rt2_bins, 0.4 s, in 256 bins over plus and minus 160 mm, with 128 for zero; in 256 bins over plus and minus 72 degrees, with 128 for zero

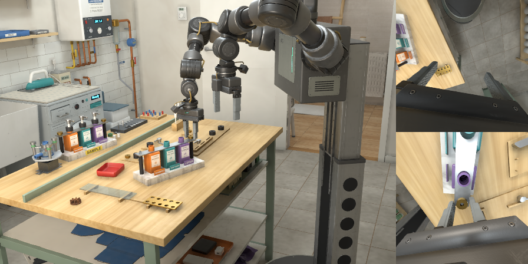R 512 -107 132, 0 0 -100, 77 -64 0, 34. L 420 291 335, 0 0 -100, -39 92 0, 110. Base. Camera 640 1662 709, -9 -95 -30, -99 10 -3

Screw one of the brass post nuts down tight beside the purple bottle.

0 128 128 128 128 128 217 176 128 128 128 128 128 128 0 128 128 128
